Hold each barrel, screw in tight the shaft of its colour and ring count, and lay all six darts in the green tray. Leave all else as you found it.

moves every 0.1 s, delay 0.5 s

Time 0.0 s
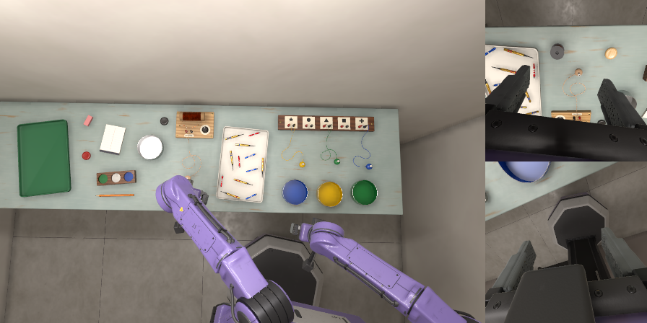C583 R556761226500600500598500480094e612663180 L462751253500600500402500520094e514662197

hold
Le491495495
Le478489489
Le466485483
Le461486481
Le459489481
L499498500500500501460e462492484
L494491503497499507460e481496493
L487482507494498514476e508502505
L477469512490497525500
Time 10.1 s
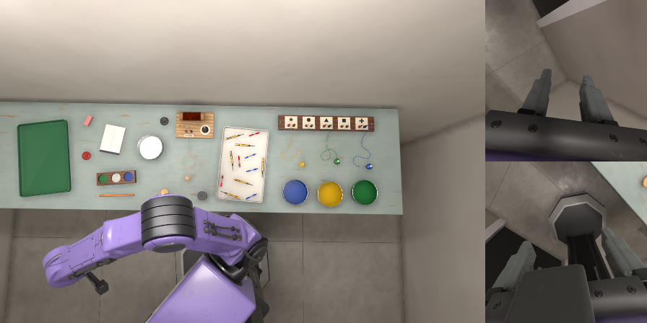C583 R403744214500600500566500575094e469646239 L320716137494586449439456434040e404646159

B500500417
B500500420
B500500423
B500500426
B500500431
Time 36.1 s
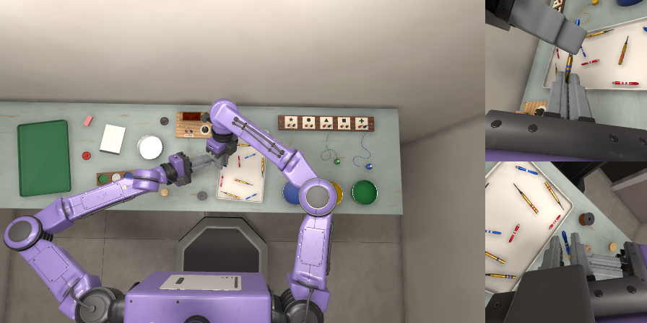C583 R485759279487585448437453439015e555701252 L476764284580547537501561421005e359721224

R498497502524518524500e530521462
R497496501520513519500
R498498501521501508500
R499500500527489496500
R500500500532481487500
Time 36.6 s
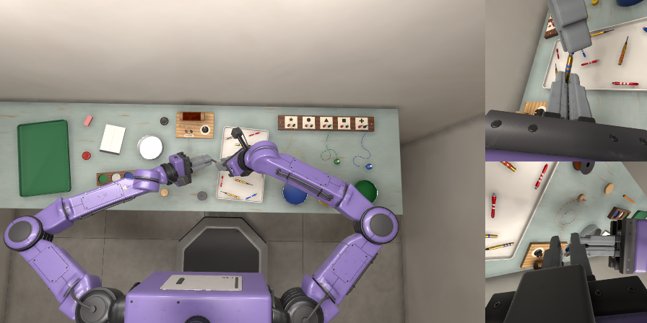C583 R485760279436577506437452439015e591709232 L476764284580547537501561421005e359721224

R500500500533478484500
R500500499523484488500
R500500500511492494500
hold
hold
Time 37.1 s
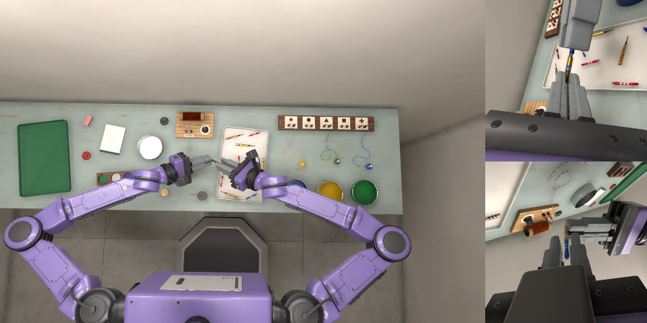C583 R484759280423551538441464428015e600716221 L476764284580547537501561421005e359721225

hold
R500501500481513510485e500509498
R500500500462526520500
R500500500450534526500
R500500500448535527500
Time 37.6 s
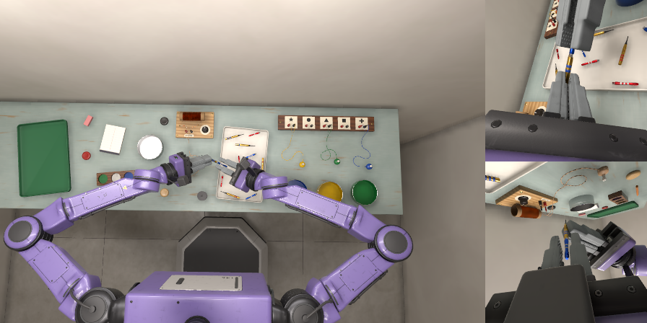C583 R484759280423551538455499411015e600713222 L476764284580547537501561421005e359721225

R500500499448535527500e499512497
R500500500448535527500
R500500500448534527500
R500500500448534527500
R500500500447534527500e500510497
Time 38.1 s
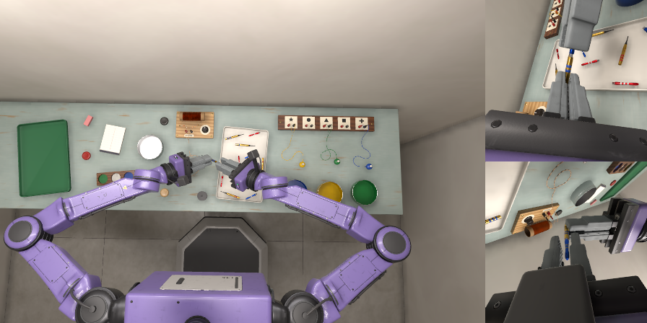C583 R484759280423551538437448442015e600717221 L476764284580547537501561421005e359721225

R500500500447535527500
R500500500447535527500
R500500500448534526500
R500500500448534526500e499508498
R500500499448534527500
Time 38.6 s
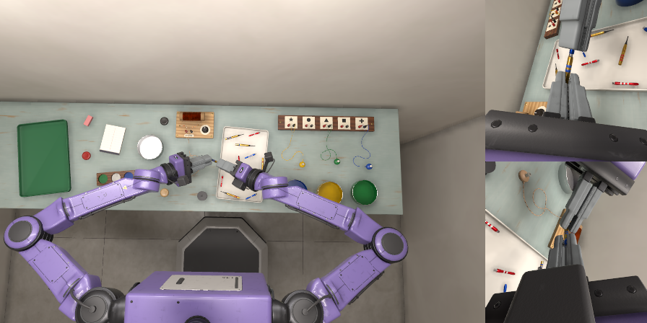C583 R484759280423550538459414529004e600721220 L476764284580547537501561421005e359721225

R500500499447535527500
R500500499447535527500e498508498
R500500500447534527500
R500500500448534527500
R500500500448534527500e499507498
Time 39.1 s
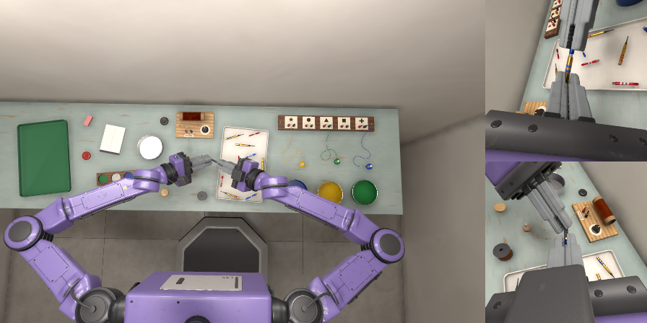C583 R484759280423551538531478592004e600725219 L476764284580547537501561421005e359721225

R500500499448535526500
R500500499447535527500
R500500500447534527500e499507497
R500500500448534527500
R500500500448534527500
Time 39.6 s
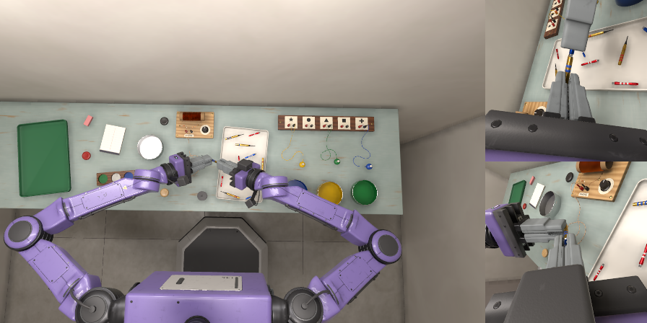C583 R484759280423550538563566541004e599728217 L476764284580547537501561421005e359721225

R500500499448535527500e499507497
R500500499450533525500
R500499499467522517500
R500499500485510508500
hold
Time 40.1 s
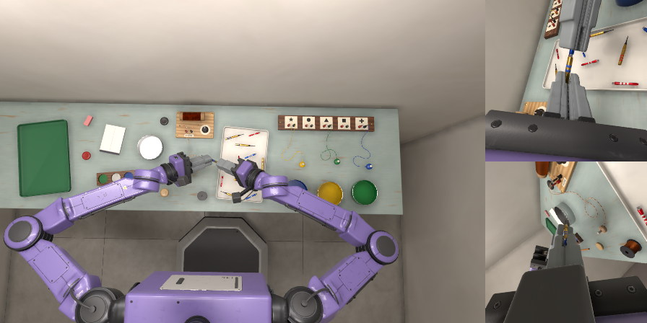C583 R484759280423551538530582452004e599732216 L476764284580547537501561421005e359721225

R500500500
hold
R500500499510493495510
R500500499528481485508e500498501
R500500500544471477500
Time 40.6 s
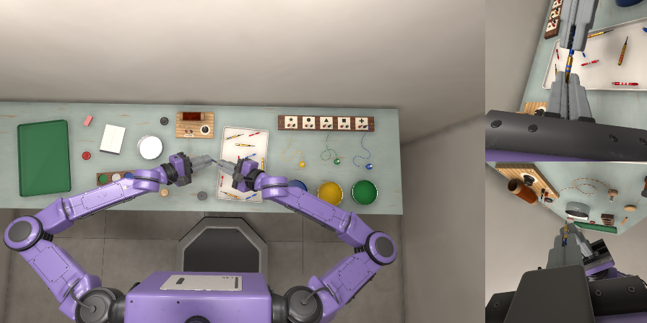C583 R484759280423550538479537409004e598734216 L476764284580547537501561421005e359721225

R500500500551466474500
R500500500552466473500e501494502
R500499500552466473500
R500500500552465473500
R501500500552465473500e501494502
R500500500552465473500
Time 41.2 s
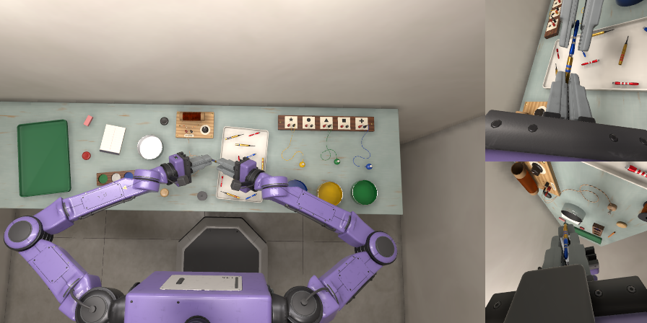C583 R484759280423551538504564423012e599733216 L476764284580547537501561421005e359721225

R500500500553465473500
R500499500553465473500e501494502
R501500500552466473500
R500500499552466473500
R500499500552465473500
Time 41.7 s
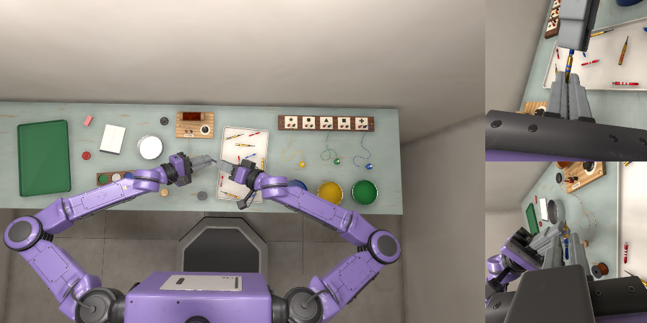C583 R484759280423551538559580512012e599729217 L476764284580547537501561421005e359721225

R500500500552465473500e500494502
R500500500552465473500
R500501500553465473500
R500500500553465473500
R500500500552466474500e500494502
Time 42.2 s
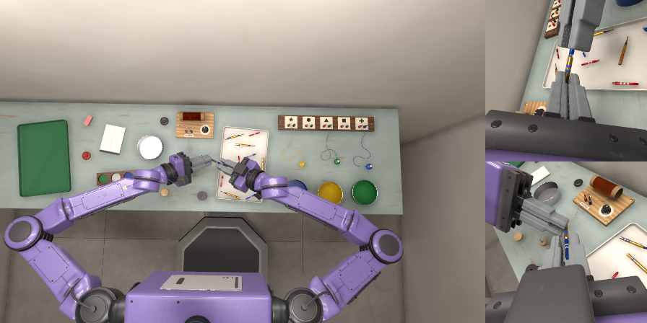C583 R484759280423551539548506588012e600726218 L476764284580547537501561421005e359722225

R500500500552466473500
R500500500552466473500
R500499500553465473500e500493502
R500500499552465473500
R500500499552465473500
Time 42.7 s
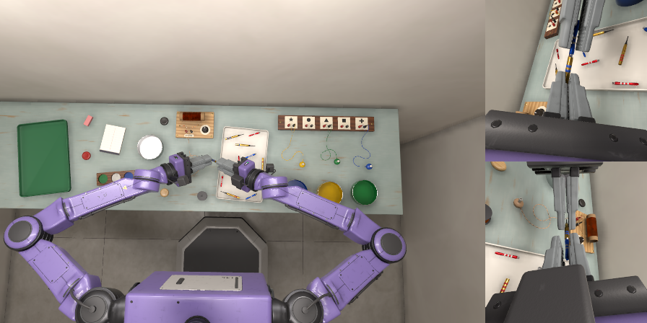C583 R484759280423551538482425563012e600722219 L476764284580547537501561421005e359721225

R500499500552465474500
R500500500552465474500
R500500500542472479500
R500500500524485488500
R500500500509495496500
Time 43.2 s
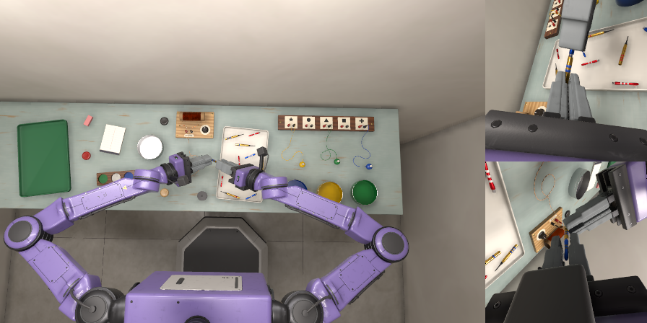C583 R484759280423551538437429467012e600719220 L476764284580547537501561421005e359721225

hold
hold
R500500500480512510488e501506498
R500500500461525519500
R500500500449533525500
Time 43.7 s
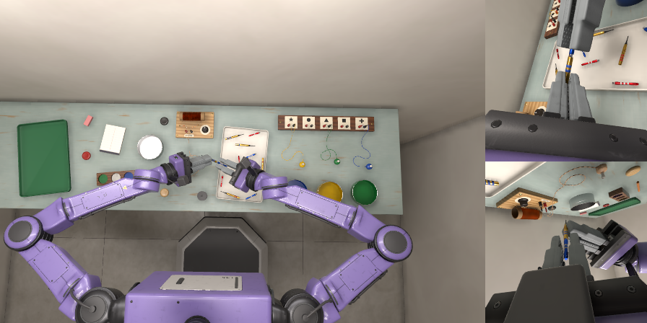C583 R484759280423550538454497411012e600714222 L476764284580547537501561421005e359721225

R500499500448535526500e500512497
R500500500448535527500
R500500500448535527500
R500500500448535527500
R500500500448535527500e500510497
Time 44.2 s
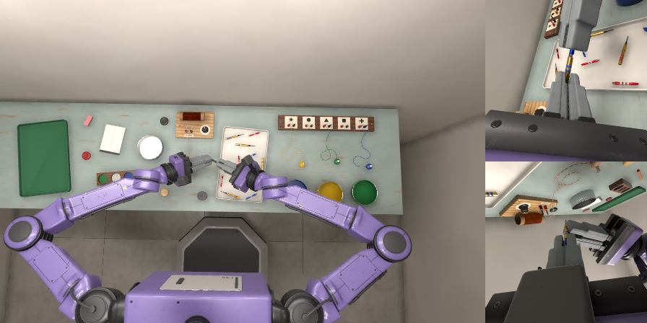C583 R484759280422550538444474421004e600716221 L476764284580547537501561421005e359721225

R500500500448534527500
R500500500447534527500
R500500500447534527500e500508497
R500500500447535526500
R500500499448535526500
